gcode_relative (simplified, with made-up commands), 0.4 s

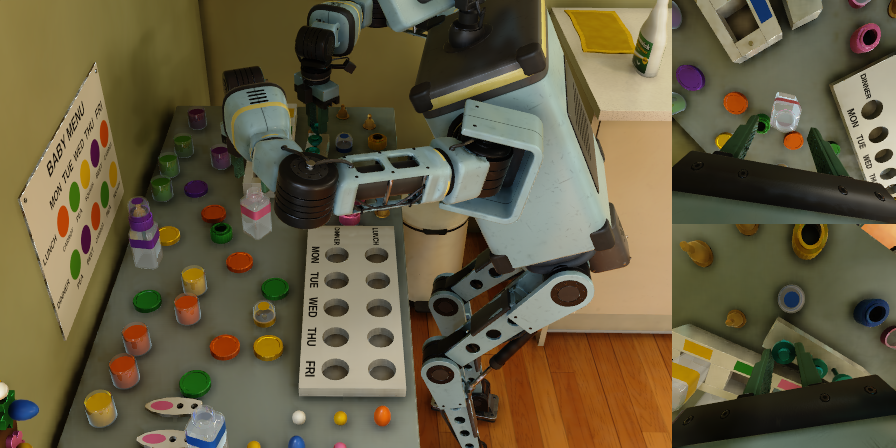R 445 -122 81, 0 0 -100, -77 64 0, 30. L 508 195 138, -1 0 -100, -87 50 1, 68. Base. Camera 92 1408 1050, 15 -76 -63, -98 -20 0

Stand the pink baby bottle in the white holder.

T1 G91 G1 X1.2 Y-1.1 Z37.5 A0.0 B0.0 C0.0 S20.2
